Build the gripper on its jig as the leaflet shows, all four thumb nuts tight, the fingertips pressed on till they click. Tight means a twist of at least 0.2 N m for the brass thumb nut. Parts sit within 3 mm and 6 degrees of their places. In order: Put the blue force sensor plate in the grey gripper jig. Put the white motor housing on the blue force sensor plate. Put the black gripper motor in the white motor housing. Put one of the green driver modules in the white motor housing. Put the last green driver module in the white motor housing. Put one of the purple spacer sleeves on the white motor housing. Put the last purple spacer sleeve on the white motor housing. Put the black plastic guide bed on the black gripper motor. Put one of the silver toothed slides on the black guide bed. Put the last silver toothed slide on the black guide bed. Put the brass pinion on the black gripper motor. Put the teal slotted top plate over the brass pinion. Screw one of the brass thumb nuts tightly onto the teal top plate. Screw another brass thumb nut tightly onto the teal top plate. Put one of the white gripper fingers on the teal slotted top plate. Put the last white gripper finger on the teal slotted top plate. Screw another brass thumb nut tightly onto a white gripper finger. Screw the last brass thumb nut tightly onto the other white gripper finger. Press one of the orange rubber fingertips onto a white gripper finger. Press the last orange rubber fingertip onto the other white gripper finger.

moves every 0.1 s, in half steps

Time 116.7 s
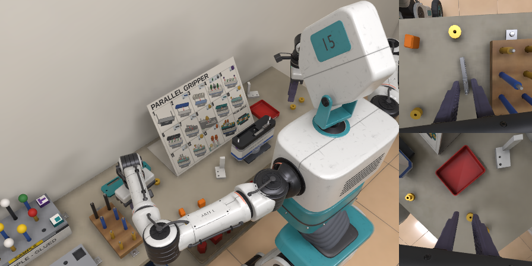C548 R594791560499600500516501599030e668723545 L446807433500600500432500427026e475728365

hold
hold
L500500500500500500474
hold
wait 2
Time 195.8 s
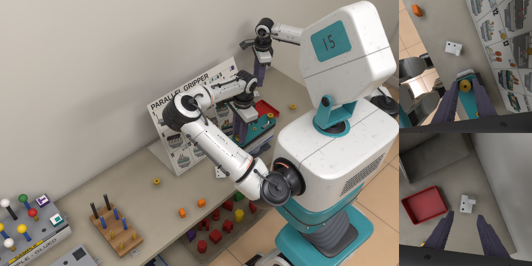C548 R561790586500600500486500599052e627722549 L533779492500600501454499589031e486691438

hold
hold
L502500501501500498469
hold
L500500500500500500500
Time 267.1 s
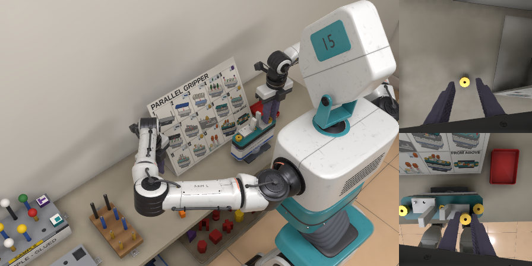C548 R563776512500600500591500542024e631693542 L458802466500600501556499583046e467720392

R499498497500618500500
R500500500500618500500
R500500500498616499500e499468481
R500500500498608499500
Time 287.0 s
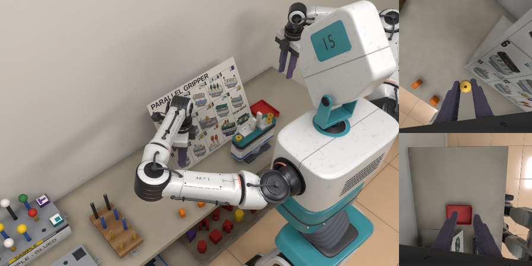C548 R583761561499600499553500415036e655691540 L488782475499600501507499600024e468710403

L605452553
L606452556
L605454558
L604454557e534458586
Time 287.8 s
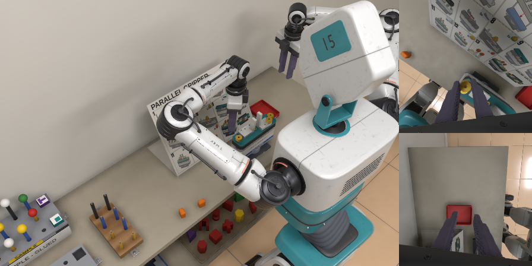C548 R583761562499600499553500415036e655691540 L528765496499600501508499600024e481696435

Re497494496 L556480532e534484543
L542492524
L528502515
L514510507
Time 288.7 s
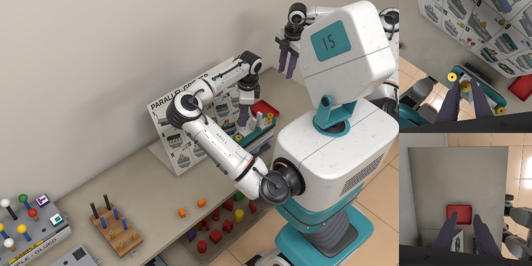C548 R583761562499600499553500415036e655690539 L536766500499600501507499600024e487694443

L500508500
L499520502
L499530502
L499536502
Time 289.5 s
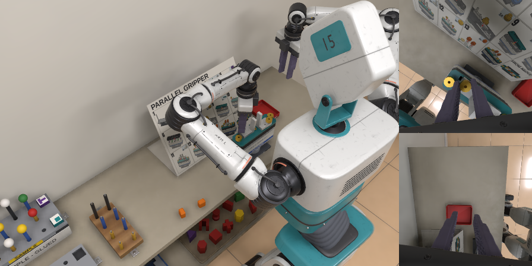C548 R583761561499600499553500415036e655690539 L536775501499600502508499600024e486699445

L500508500
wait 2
L500500500
L500494500
L500490500
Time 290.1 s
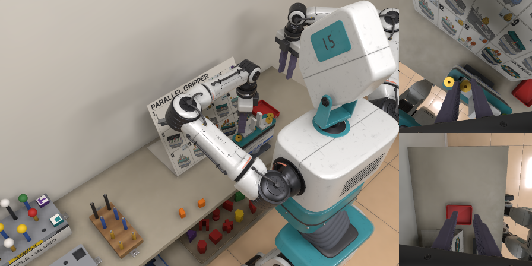C548 R583761562499600499553500415036e655690539 L536774501499600501508499600024e486698445

L498488499
L500492500
L500496500
hold
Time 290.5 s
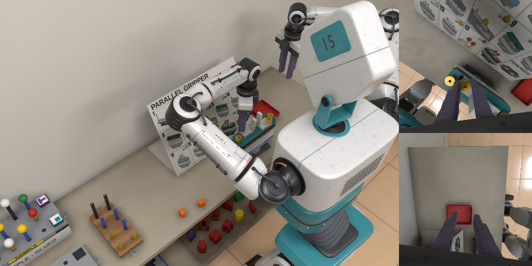C548 R583761562499600499553500415036e655690539 L536773501499600501508499600024e486698445

hold
L501506498
L499512497
L498514499
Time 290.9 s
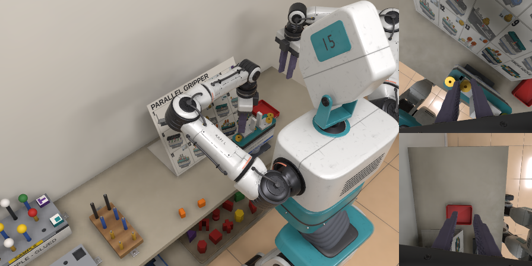C548 R583761562499600499553500415036e655690539 L536774501499600501508499600024e486698445

L500512500
L500508500
hold
hold
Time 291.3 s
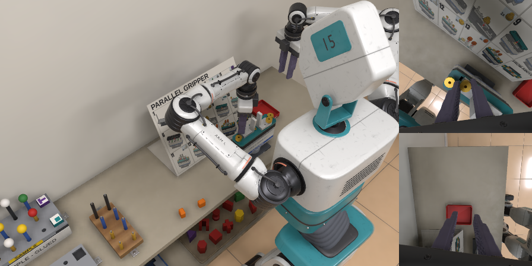C548 R583761561499600499553500415036e655690539 L536775501499600501508499600024e486699445

L500502500500548500500e498502499
L500502500500596500500
L500502500502614501500
L502500501499616502500
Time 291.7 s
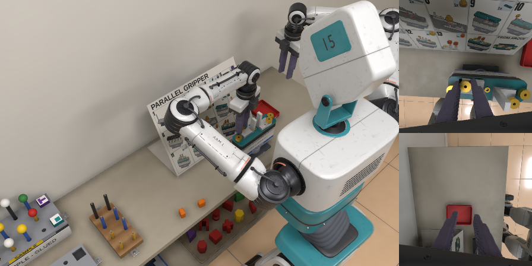C548 R583761561499600499553500415036e655690539 L536775501500600502568499573024e485702445

L501500503499616502500e497518505
L501500503499614502500
L500500500499614502500
L500500500500616500500e496516503
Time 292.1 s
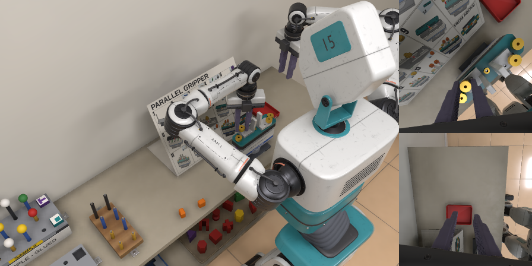C548 R583761562499600499553500415036e655690539 L536775501500600501600501495024e484707447

L500500500500616500500
L500500500501614503500
L500500500501614503500e498512504
L500500500501614503500
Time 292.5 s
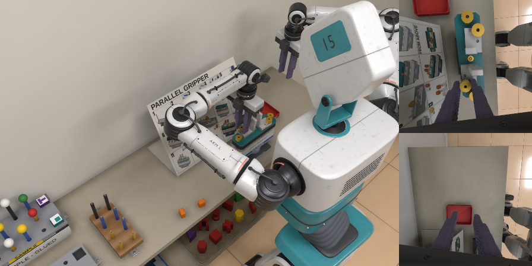C548 R583761562499600499553500415036e655690539 L536776501500600501561501421024e483710447

L499500502499614502500
L499500502499616502500e497512501
L499500502501616503500
L499500502501614503500
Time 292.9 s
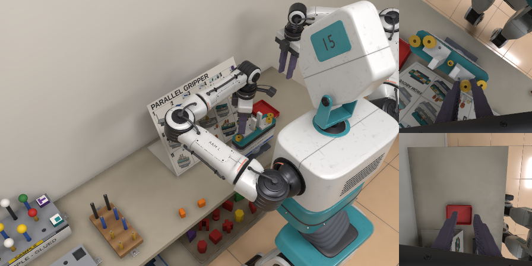C548 R583761561499600499553500415036e655690539 L536776501499600501479501402024e483713448

L499500502502614501500
L499500502502614501500e496510498
L499500502501616503500
L499500502501616503500
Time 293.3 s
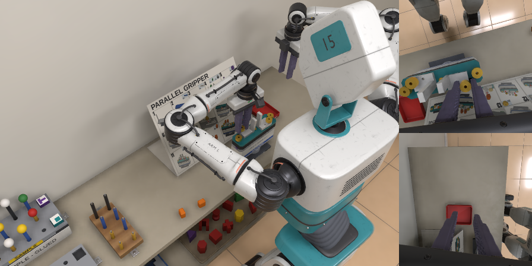C548 R583761561499600499553500415036e655690539 L536776501499600501412500452024e483716448

L499500502499614502500e499512502
L499500502500614500500
L499500502500616500500e498506499
L499500502501608503500
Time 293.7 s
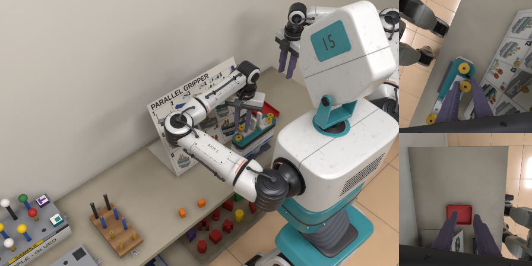C548 R583761561499600499553500415036e655690539 L536776501500600501410499544024e483719449

L499500502501566503500
L499500502502524501500
hold
hold
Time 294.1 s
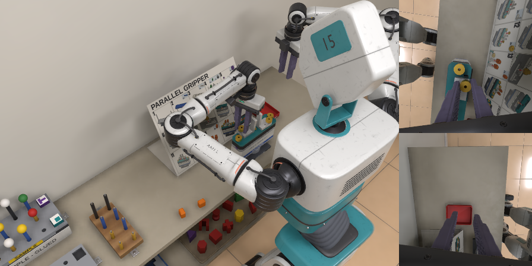C548 R583761561499600499553500415036e655690539 L536776501500600502416499554024e483719449

L499500502500498500510
L499500502500498500506
hold
hold
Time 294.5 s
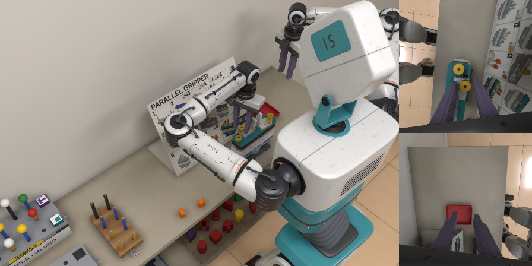C548 R583761562499600499553500415036e655690539 L536776501500600501415499553034e483719449

L500500500500492500500
L501498498502452496500
L503496499502406492500
L501496498500386491500e491492486
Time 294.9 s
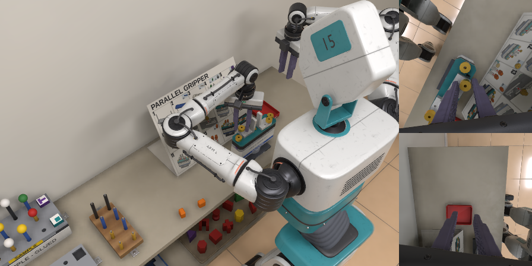C548 R583761562499600499553500415036e655690539 L536775501503600503400503509030e482719447

L500498500497384492500
L502498501497382494500
L500498500494382495500e498484495
L500500500493384496500
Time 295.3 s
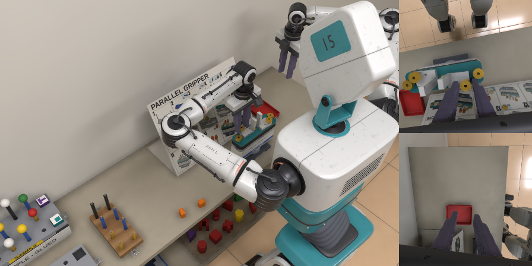C548 R583761562499600499553500415036e655690539 L536775501505600503430506429030e481717446

L500500500495384497500
L500500500495382497500e500484496
L500498500495382497500
L500500500495382497500
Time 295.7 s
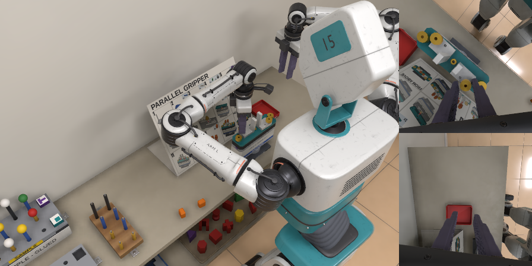C548 R583761561499600499553500415036e655690539 L536775501504600503511503401030e481713445

L500500500495384497500e502482496
L500500500493384496500
L500500500493382496500
L500500500495382497500e502484496
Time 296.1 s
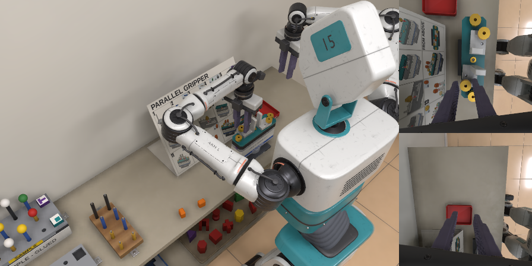C548 R583761562499600499553500415036e655690539 L536775501504600503584498446030e482710445

L500500500495384497500
L500500500496384495500e503480495
L500500500496382495500
L500498500495382497500
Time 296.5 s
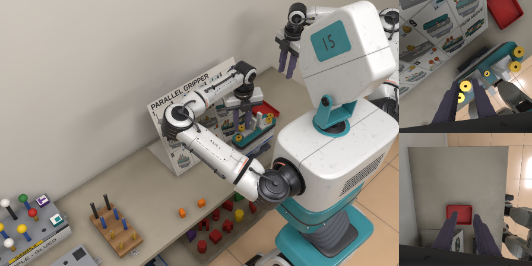C548 R583761561499600499553500415036e655690539 L536775501504600503591495541030e483705444

L500500500493382496500e506478497
L500500500495382497500
L500500500495384497500
L500500500495384497500e508476497
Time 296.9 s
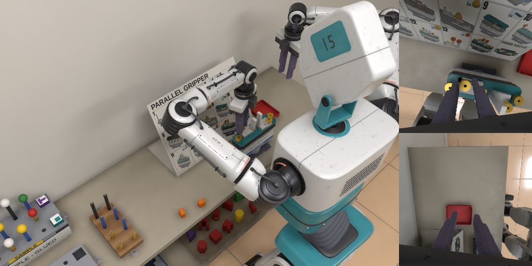C548 R583761561499600499553500415036e655690539 L536775501504600503537496593030e484701443

L500500500496382500500
L500502500494382503500e520466504
L500502500495392504500
L500500500498432504500
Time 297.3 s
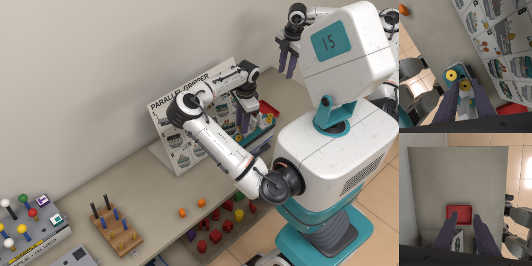C548 R583761562499600499553500415036e655690539 L536775501500600501457499590030e488695444

L500500500499476502500
hold
L500500500
L500500500500500500470
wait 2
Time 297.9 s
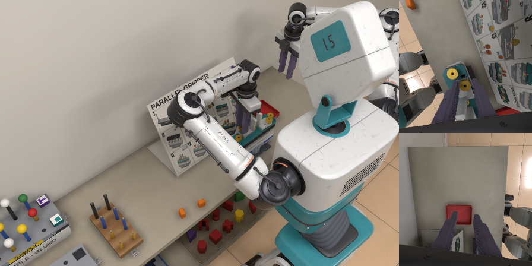C548 R583761562499600499553500415036e655690539 L536775501500600501453499588030e489694444

hold
hold
hold
L500500500500508500500
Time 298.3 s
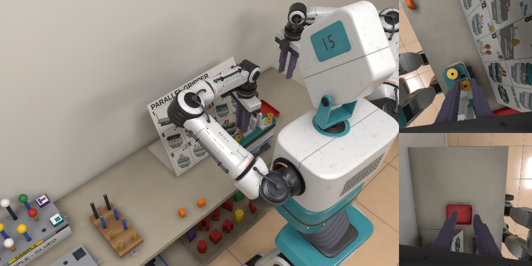C548 R583761562499600499553500415036e655690539 L536775501500600501453499588024e489694444

L500500500500550500500
L501500498500594500500
L501500498500614500500e489522503
L500502500499616502500
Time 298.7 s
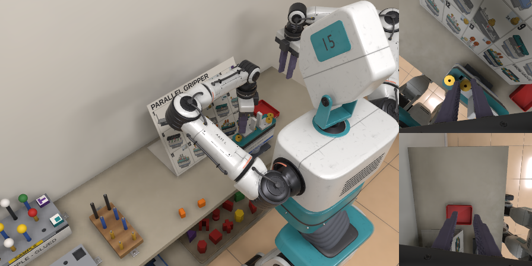C548 R583761562499600499553500415036e655690539 L536775501500600501510499600024e486698445

L500502500499616502500
L500502500497618501500e494522503
L500500500499618502500
L500500500499618502500
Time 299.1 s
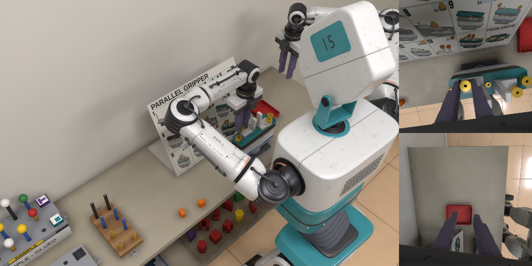C548 R583761562499600499553500415036e655690539 L536775501500600501583499556024e485703446

L500500500499618502500e495518504
L498502499499616502500
L500502500499616502500
L500502500499618502500e496514503
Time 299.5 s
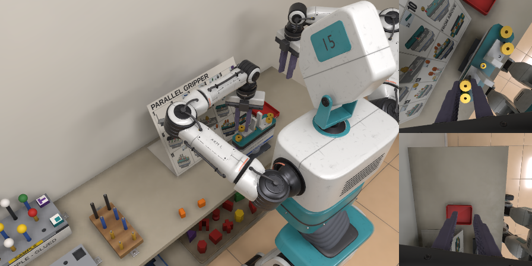C548 R583761561499600499553500415036e655690539 L536775501500600501596500471024e484708447

L499500502500618500500
L500500500500618500500
L500500500502618501500
L500500500502618501500e499510502
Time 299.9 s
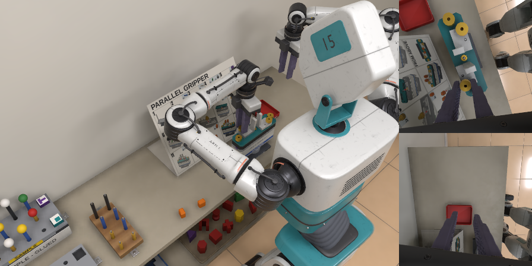C548 R583761562499600499553500415036e655690539 L536775501500600501538501407024e483712447

L500500500500616500500
L500500500500616500500
L500500500500618500500
L500500500500618500500e499510502
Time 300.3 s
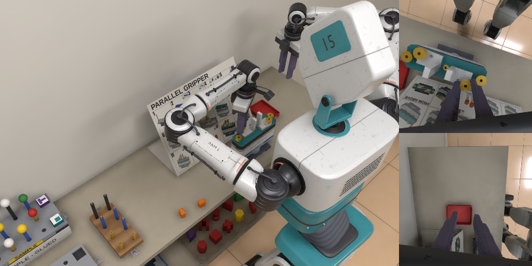C548 R583761562499600499553500415036e655690539 L536775501500600501452500412024e483715448

L500500500500618500500
L500500500500618500500
L500500500500618500500e501508503
L500500500500618500500
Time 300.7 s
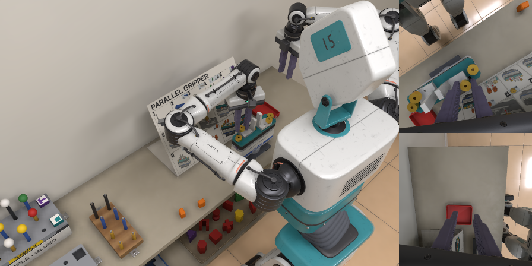C548 R583761562499600499553500415036e655690539 L536775501500600500402500482024e483717449

L500498500500618500500
L500498500500608500500
L502500501500568500500
hold
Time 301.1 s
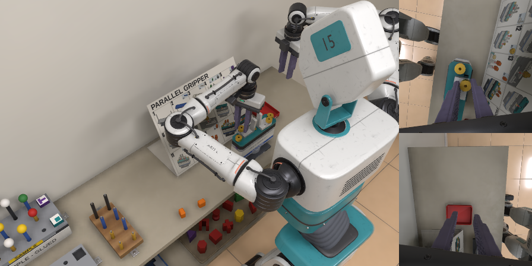C548 R583761562499600499553500415036e655690539 L536775501500600500414499552024e483720449

L500500500501504498500
hold
L500498500500500500500
hold
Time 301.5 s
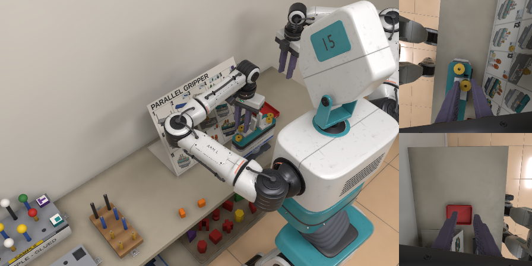C548 R583761562499600499553500415036e655690539 L536775501500600501415500553024e483720449

L500500500500500500510
L500500500500500500506
hold
hold
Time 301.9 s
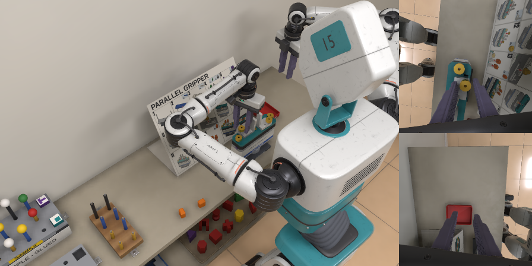C548 R583761562499600499553500415036e655690539 L536775501500600500415500553034e483720449

L500500500501492498500e499492497
L500500500502450496500e492492489
L500498500501406494500
L500498500500386491500
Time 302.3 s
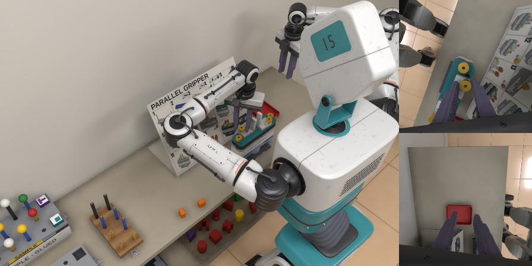C548 R583761561499600499553500415036e655690539 L536775501502600502402502520030e482719448

L500500500499384493500e491490486
L501502498496384495500
L500500500495382497500
L500500500495382497500
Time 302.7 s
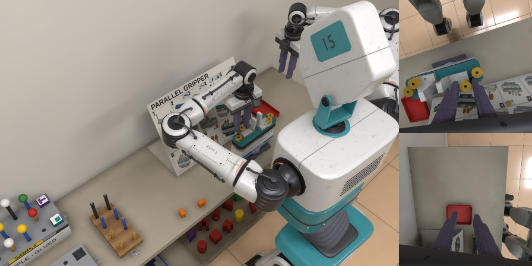C548 R583761562499600499553500415036e655690539 L536775501504600503423505437030e481717446

L500500500495384497500e498486495
L500500500495384497500
L500500500495382497500
L500500500495382497500e500484496
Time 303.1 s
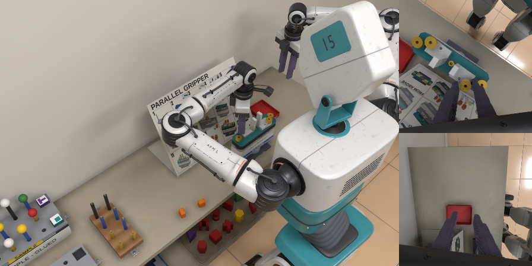C548 R583761562499600499553500415036e655690539 L536775501504600503500503400030e481714445

L500500500495382497500
L500500500495382497500
L500500500496384495500e502482496
L500500500496384495500
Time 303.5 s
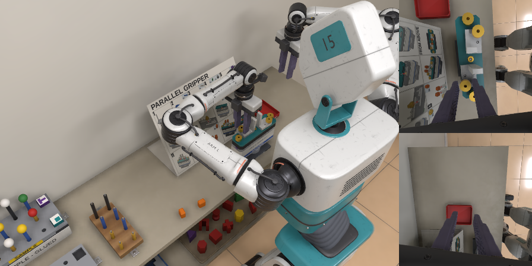C548 R583761562499600499553500415036e655690539 L536775501504600503577499437030e481711445

L500500500493382496500
L500500500493382496500e505480498
L500498500495384497500
L500500500495384497500
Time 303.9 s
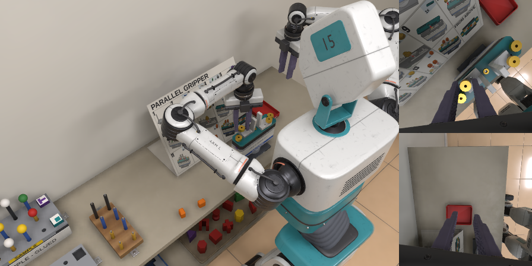C548 R583761562499600499553500415036e655690539 L536775501504600503598495520030e482707444

L500500500496382495500e505478496
L500500500496382495500
L498500499495384497500
L500500500494384499500e512474499
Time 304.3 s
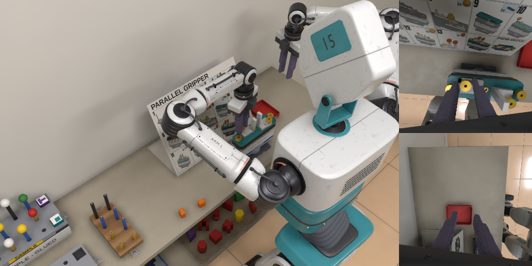C548 R583761561499600499553500415036e655690539 L536775501504600503547495588030e483702443

L500500500494382499500
L500502500495382502500
L500502500495390506500e523468508
L500500500497432505500
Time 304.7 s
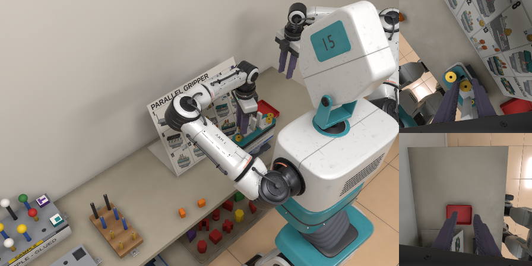C548 R583761561499600499553500415036e655690539 L536776501501600501463499593030e487696444

L500500500499476502500
hold
hold
L500500500500502500470
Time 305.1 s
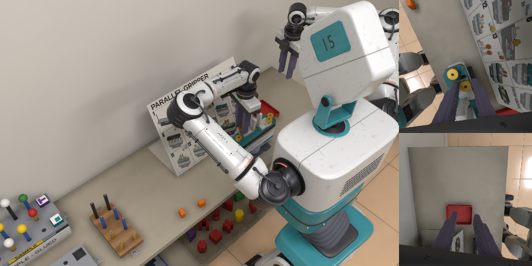C548 R583761562499600499553500415036e655690539 L536776501500600500453499588030e488695445

hold
hold
hold
L500500500500508500500
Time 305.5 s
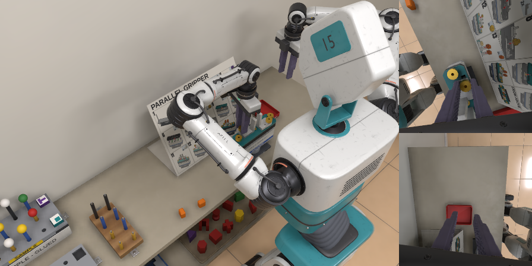C548 R583761562499600499553500415036e655690539 L536776501500600500454499589023e488695445

L500500500500548500500
L500500500500592500500
L500500500500614500500e491522504
L502500501500618500500
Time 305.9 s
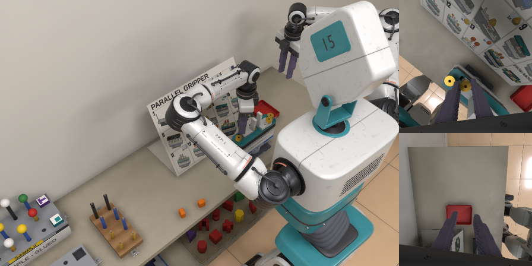C548 R583761562499600499553500415036e655690539 L536776501500600501510499600023e486699445

L502500501500618500500
L502500501500618500500e494522503
L500500500500616500500
L500498500500616500500
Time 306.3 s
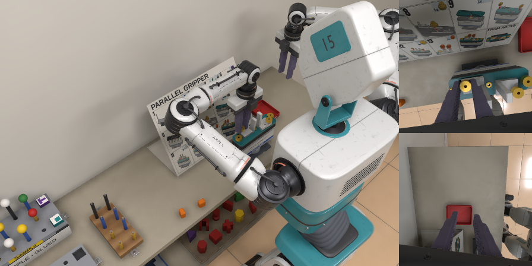C548 R583761562499600499553500415036e655690539 L536776501500600501583500556023e485704446

L500498500500618500500e495518504
L500500500500618500500
L500500500500618500500
L500500500500618500500e500514504
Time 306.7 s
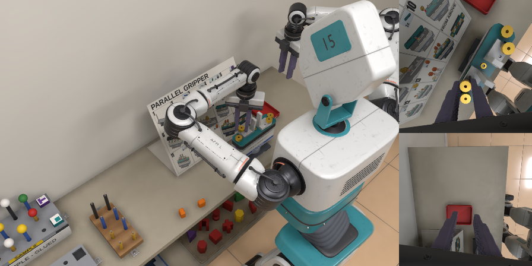C548 R583761562499600499553500415036e655690539 L536776501500600501592500460023e484709447

L500500500500616500500
L500498500502616501500
L500498500502618501500e500514504
L500500500499618502500
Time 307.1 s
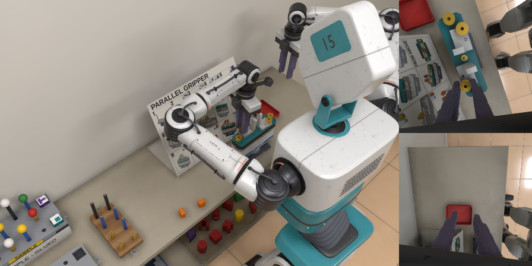C548 R583761562499600499553500415036e655690539 L536776501500600501527501404023e483713448

L500500500500618500500
L500500500500618500500e499510502
L500498500502618501500
L500498500502618501500
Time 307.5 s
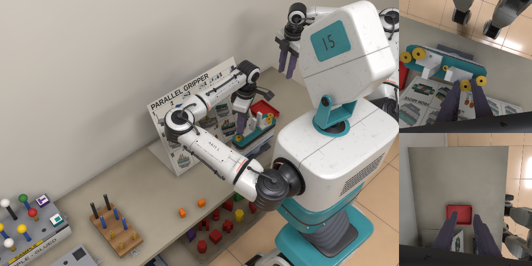C548 R583761562499600499553500415036e655690539 L536776501500600501452500412023e483715448

L499500502500616500500
L499500502500616500500e501508503
L499500502500618500500
L500498500502618501500
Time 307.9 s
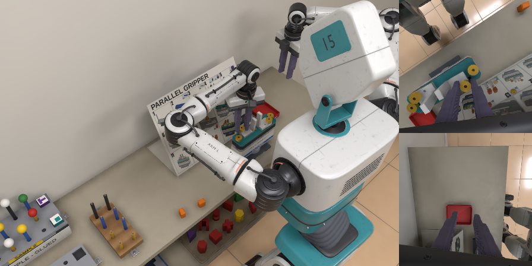C548 R583761561499600499553500415036e655690539 L536776501500600500402500481023e483718449

L500498500502618501500e498508499
L500500500500610500500
L500500500500568500500
L500498500500524500500
